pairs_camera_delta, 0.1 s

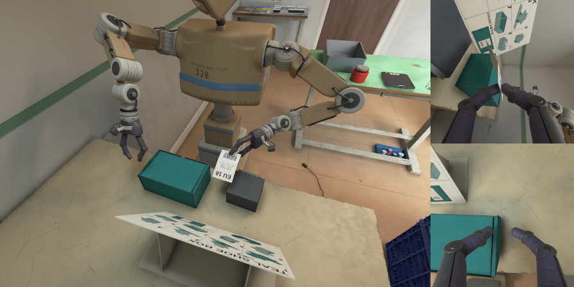R -303 50 771, -4 92 38, -92 -18 34, 29, tips 0 -23 146, 0 22 147. L 65 37 777, -84 49 -24, -15 -63 -76, 0, tips 0 5 146, 0 -8 146. Base. Camera 735, -3 -71 -70

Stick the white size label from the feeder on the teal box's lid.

R: position x=+0 y=-1 z=+0 grip=+1 thumb thumb_x=+0 thumb_y=+0 thumb_z=+0 index index_x=+0 index_y=+1 index_z=+0 | L: position x=-64 y=-5 z=+5 rotation rx=+1.9 ry=+0.3 rz=-1.1 thumb thumb_x=+0 thumb_y=-4 thumb_z=-2 index index_x=+0 index_y=+6 index_z=-2 | base forward=+0 left=+0 turn_left=+0.0
